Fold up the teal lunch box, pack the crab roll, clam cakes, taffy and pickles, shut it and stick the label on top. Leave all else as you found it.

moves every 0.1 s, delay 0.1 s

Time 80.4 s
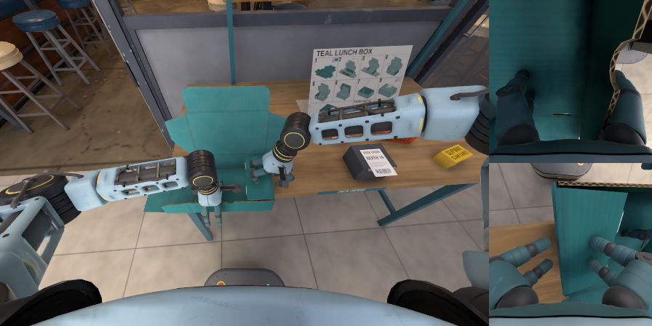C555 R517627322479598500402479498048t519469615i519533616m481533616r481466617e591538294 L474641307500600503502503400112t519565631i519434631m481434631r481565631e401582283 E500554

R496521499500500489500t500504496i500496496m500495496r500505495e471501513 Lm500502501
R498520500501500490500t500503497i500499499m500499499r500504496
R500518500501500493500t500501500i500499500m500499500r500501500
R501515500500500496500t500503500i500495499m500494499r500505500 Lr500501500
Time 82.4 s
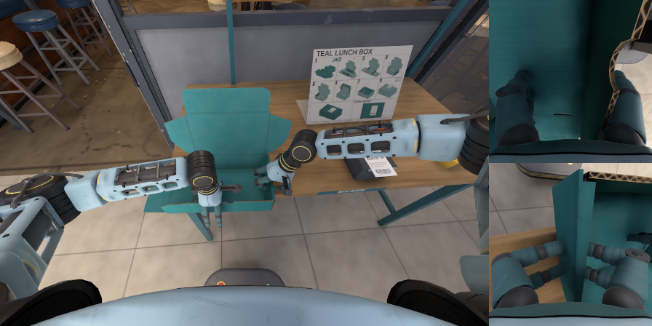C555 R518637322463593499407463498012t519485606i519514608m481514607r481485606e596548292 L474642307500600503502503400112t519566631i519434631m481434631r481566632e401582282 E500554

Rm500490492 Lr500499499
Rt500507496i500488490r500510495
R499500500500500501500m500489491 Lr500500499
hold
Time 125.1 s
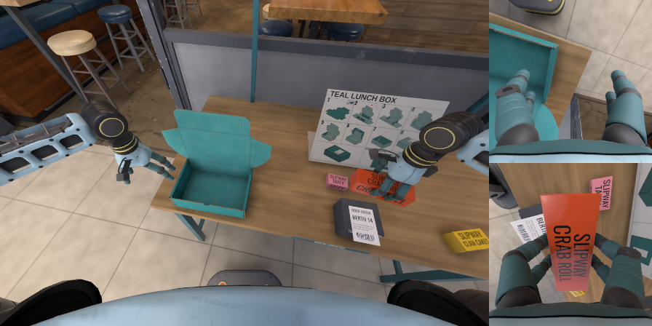C555 R597617311501600501541499591051t519468630i519534631m481535631r481468631e626552240 L424620323500600500401500490112t519566631i519434631m481434631r481566631e377557262 E500554

R417489492500495501500e491487545 Le500501501
R416492494500495502500e485483554
R417494496499496501500e479482562
R417497498499496501500e469483568
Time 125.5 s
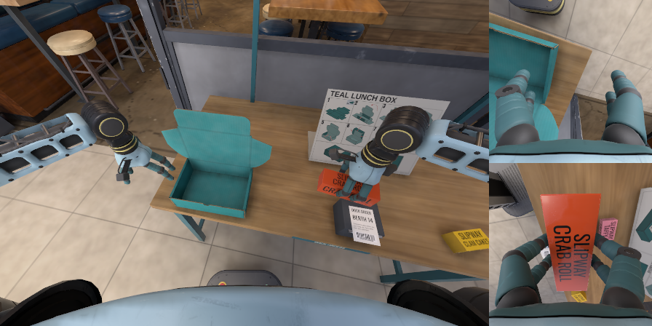C555 R569613309501600501535499593050t519468630i519534631m481535631r481468631e624548253 L424620323500600500401500490112t519566631i519434631m481434631r481566631e377557262 E500554

R416500500499495501500e459487571
R415504502500495502500e450489569
R415506503500495502500e441494565
R416509506500495502500e436498558
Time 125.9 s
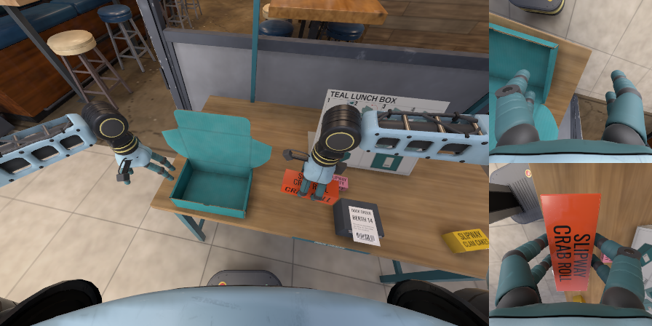C555 R541614309502600500531499595050t519468630i519534631m481535631r481468631e611544277 L424621322500600500401500490112t519566631i519434631m481434631r481566631e377557262 E500554

R417512508500495502500e430504551
R418516510500495502500e427509543
R419518512500495502500e423514535
R420521514500495502500e424518526
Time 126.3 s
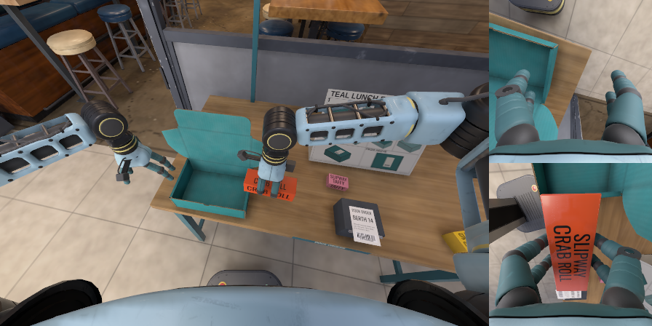C555 R514618313502600500525500597050t519468630i519534631m481535631r481468631e589543295 L424620322500600500401500490112t519566631i519434631m481434631r481566631e378557261 E500554

R423523516500496502500e423522518
R430522515501496502500e429520510
R439519513501496502500
R453515510
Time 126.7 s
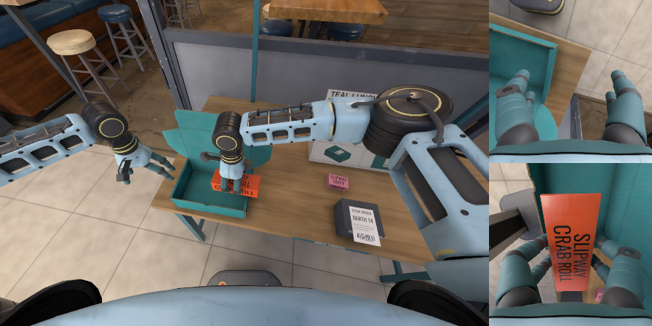C555 R489626319501600499520500598050t519468630i519534631m481535631r481468631e563550302 L424621322500600500401500490112t519566631i519434631m481434631r481566631e378557261 E500554

R467510506
R481506503500499501500
hold
hold
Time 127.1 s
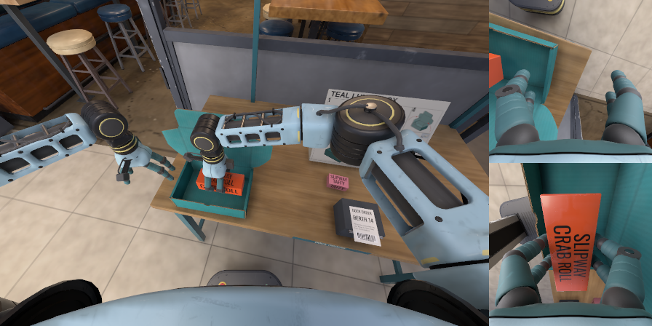C555 R478629322501600499518500598050t519468630i519534631m481535631r481468631e550554302 L424620322500600500401500490112t519566631i519434631m481434631r481566631e378557261 E500554

hold
R500499498501500501500
hold
hold
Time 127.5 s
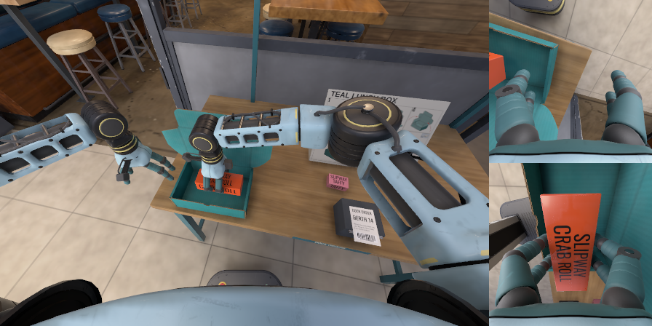C555 R478630322500600500518500598050t519468630i519534631m481535631r481468631e549554302 L424620322500600500400500490112t519566631i519434631m481434631r481566631e378557261 E500554

hold
R505508512
R508518524
R509529529500499500500
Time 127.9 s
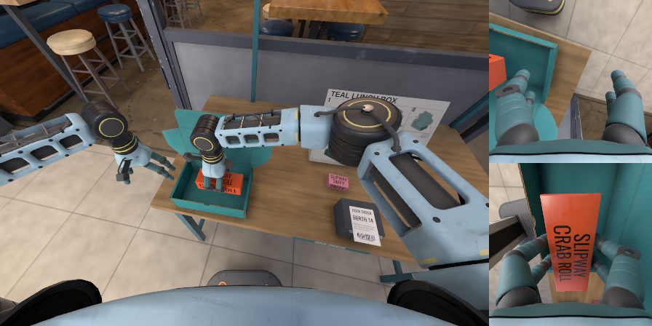C555 R478631324500600500518500598050t519468630i519534631m481535631r481468631e549555302 L424620322500600500401500490112t519566631i519434631m481434631r481566631e378557262 E500554

R508535526
R505538516
R503538506
R502531501e489517495
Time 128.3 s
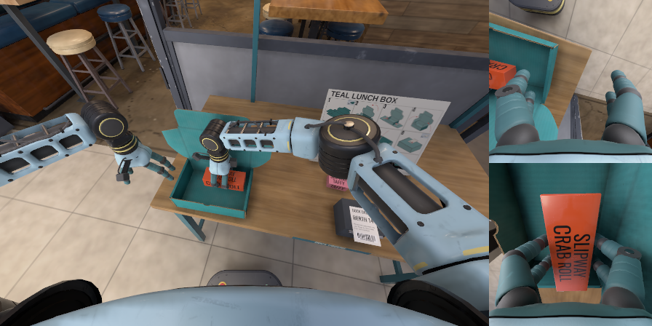C555 R480643332500600500517500598050t519468630i519534631m481535631r481468631e546562300 L424620322500600500401500490112t519566631i519434631m481434631r481566631e378557261 E500554

R501524499e491512495
R501519499e492510496
R501515498e492509497
R501510498
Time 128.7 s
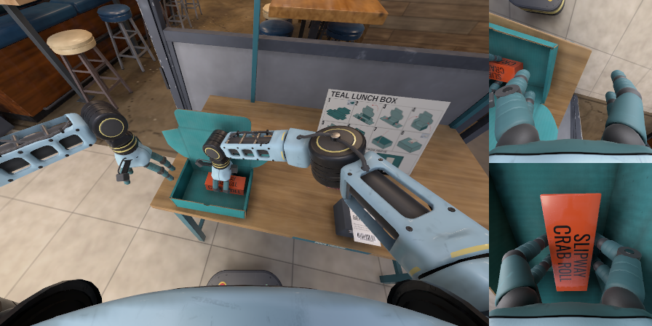C555 R480652333500600500517500598050t519468630i519534631m481535631r481468631e543568299 L424620322500600500401500490112t519566631i519434631m481434631r481566631e378557261 E500554

hold
hold
hold
R501500499t500503500i500493499m500493499r500506499 Lt500488500i500512500m500513500r500487500
Rt500499500i500499500m500499500r500499500 Li500513500
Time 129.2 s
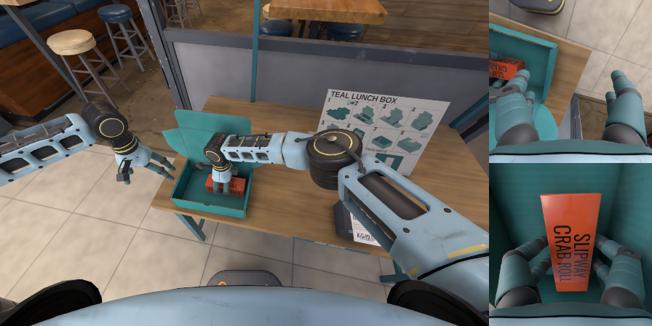C555 R480654332500600500517500598051t519468630i519534631m481535631r481468631e542569298 L424620322500600500401500490112t519566631i519434631m481434631r481566631e378557262 E500554

Rt500498500i500502500m500502500r500498500 Lt500490499i500512500m500512500r500488500
Rt500496500i500504500m500504500r500496500 Lt500496500i500503500m500503500r500497500
Rt500492500i500508500m500508500r500491500 Lt500491501i500515502m500515502r500485502
Rt500492500i500508500m500508500 Lt500496500i500504500m500504500r500496500
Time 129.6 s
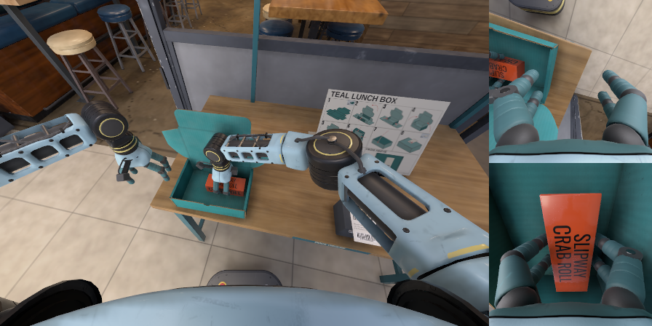C555 R480654332500600500517500598057t519464631i519537631m481538631r481465631e542569298 L424620322500600500401500490091t519553631i519446631m481447631r481553631e378557262 E500554

Rt500495500i500504500m500504500r500494500 Lt500490501i500516501m500516501r500484501
Rr500498500 Lt500477498i500535495m500535495r500465495
Ri500499500m500499500 Lt500494500i500508500m500508500r500492500
Lt500509499i500487499m500487499r500513499
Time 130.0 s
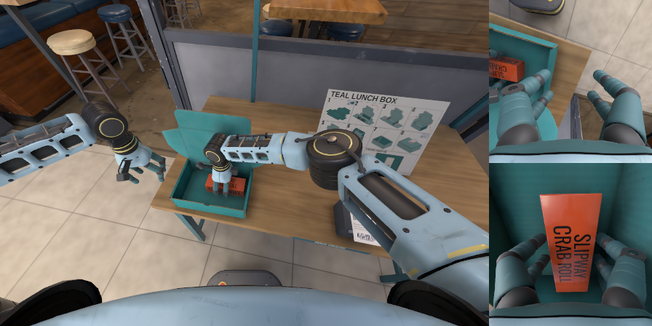C555 R480654332500600500517500598069t519458631i519543631m481543631r481458631e542569298 L424620322500600500400500490048t519535632i519471632m481471632r481529632e378557262 E500554

hold
hold
Lm500493499r500507499
hold
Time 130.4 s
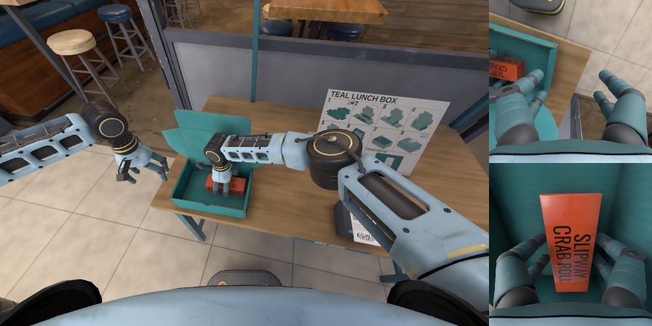C555 R480654332500600500517500598068t519458631i519542631m481542631r481458631e542569298 L424620322500600500401500490080t519549631i519453632m481453632r481547632e378557261 E500554

hold
hold
R501494499
R501486498
R501478495
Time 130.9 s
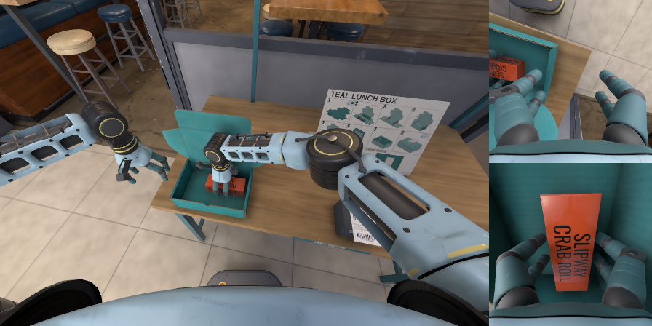C555 R480653332500600500517500598068t519458631i519542631m481542631r481458631e542569298 L424620322500600500401500490082t519549631i519451632m481451631r481549631e378557261 E500554

R500473490
R498469482
R496464474
R496463470
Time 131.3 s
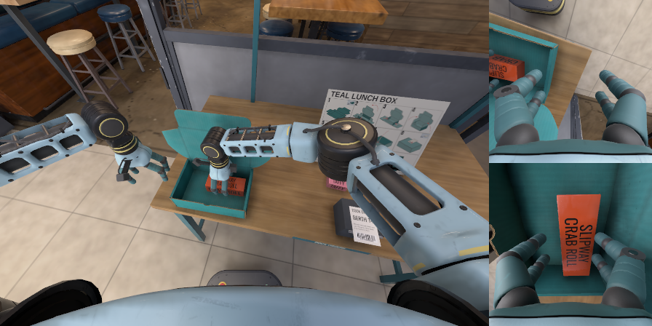C555 R480644329500600501517499598068t519458631i519542631m481542631r481458631e546564300 L424620322500600500400500490082t519549631i519451632m481451631r481549631e378557261 E500554

R497468472e506479504
R498477479
hold
R500495495
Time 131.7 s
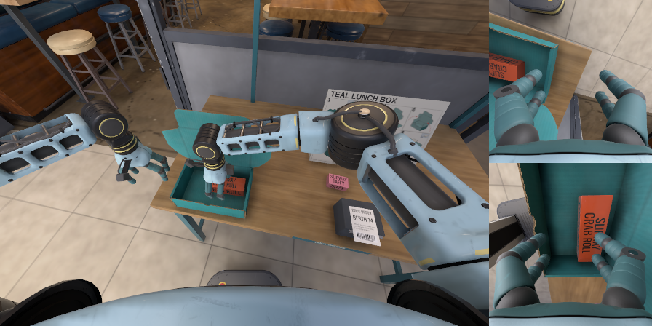C555 R478634320500600501517499598068t519458631i519542631m481542631r481458631e549557302 L424620322500600500401500490082t519549631i519451632m481451631r481549631e378557262 E500554

hold
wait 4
R502500499 L502499499
hold
hold
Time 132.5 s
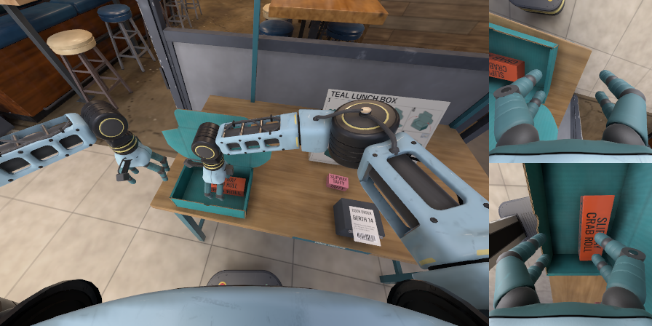C555 R478634320500600500517500598068t519458631i519542631m481542631r481458631e549556302 L424620322500600500401500490082t519549631i519451632m481451631r481549631e378557262 E500554

L502499499
hold
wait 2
R501498499 L501497499
R501492499e500493500 L501491499e500491500
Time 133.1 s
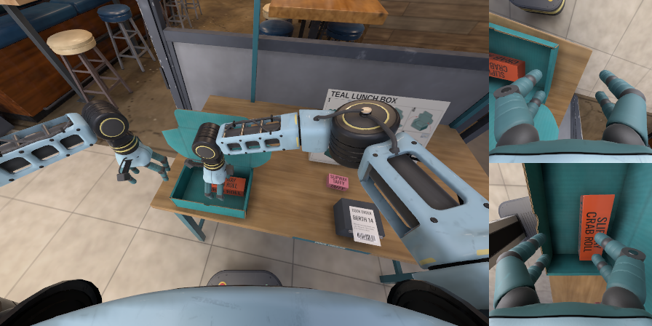C555 R478634320500600500517500598068t519458631i519542631m481542631r481458631e549556302 L424620322500600500401500490082t519549631i519451632m481451631r481549631e378557262 E500554

R501483499e500484500 L501483499e500482500
R502474499e500476500 L501474498e500476500
R502468498e500472500 L501468498e500473501
R501469498e500474500 L501469499e500474501
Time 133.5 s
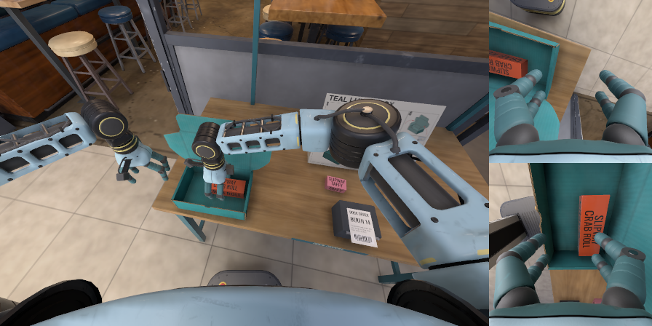C555 R479633320500600500517500598068t519458631i519542631m481542631r481458631e550557302 L424620322500600500401500490082t519549631i519451632m481451631r481549631e378558262 E500554

R501474499e499477500 L501474499e501477501
R501475499e499477500 L501475499e501476501
R501474499e499474500 L501473499e501474501
R501473499e498473500 L501473499e501472501
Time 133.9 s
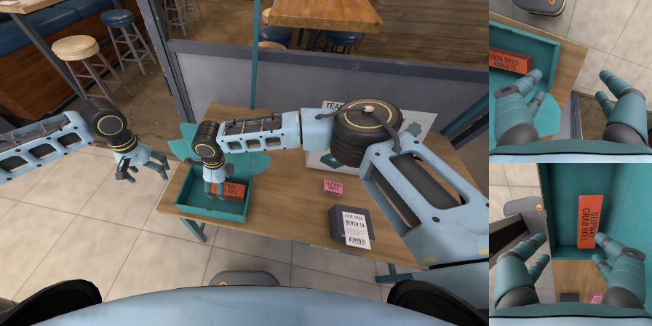C555 R479632320500600500517500598068t519458631i519542631m481542631r481458631e550557302 L424619322500600500401500490082t519549631i519451632m481451631r481549631e378558262 E500554

R501477499e498475499 L501477499e501473501
R501485499e498484499 L501485499e500482501
Re497493500 L501493499
R501498499
